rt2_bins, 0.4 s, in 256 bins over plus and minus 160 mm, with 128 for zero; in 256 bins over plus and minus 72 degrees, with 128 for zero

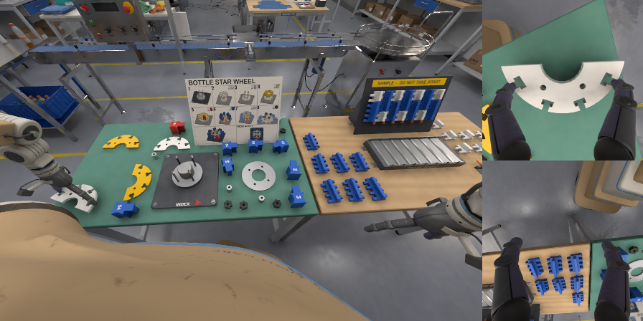R 294 -345 172, 0 0 -100, -18 98 0, 126, tips 0 -74 146, 0 74 147. L 132 697 36, -22 1 -98, 0 100 1, 126, tips 0 85 140, 0 -84 140. Base. Head 17 54. Camera 85 24 621, 55 17 -81, 30 -96 0

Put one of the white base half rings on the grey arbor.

0 128 127 128 128 128 128 0 128 128 128 128 128 128 163 61 159 128 128 62 0 128 128 128 128 128 128 128 128 128 128 128
